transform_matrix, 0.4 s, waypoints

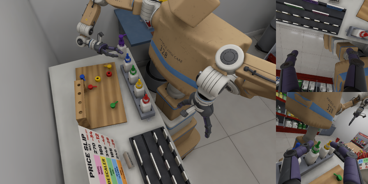R 234 -289 1070, -49 87 -3, 78 46 42, 43, tips 0 -30 146, 0 29 147. L 248 289 1206, 0 0 -100, 0 -100 0, 126, tips 0 75 146, 0 -74 147. Base. Camera 608 442 1876, -32 -46 -83, -82 57 0
right matrix: -0.379 0.783 -0.493 0.234 -0.182 0.459 0.869 -0.289 0.907 0.419 -0.031 1.070; gripper: 0.043; thumb: 0.000 -0.030 0.146; index: 0.000 0.029 0.147
left matrix: 1.000 0.000 0.000 0.248 0.000 -1.000 0.000 0.289 0.000 0.000 -1.000 1.206; gripper: 0.126; thumb: 0.000 0.075 0.146; index: 0.000 -0.074 0.147
base: 0.000 0.000 0.000

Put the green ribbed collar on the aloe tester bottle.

right matrix: -0.709 0.559 -0.431 0.277 -0.127 0.500 0.857 -0.286 0.694 0.662 -0.283 1.062; gripper: 0.044; thumb: 0.000 -0.031 0.146; index: 0.000 0.030 0.147
left matrix: 1.000 0.000 0.000 0.248 0.000 -1.000 -0.001 0.289 0.000 0.001 -1.000 1.206
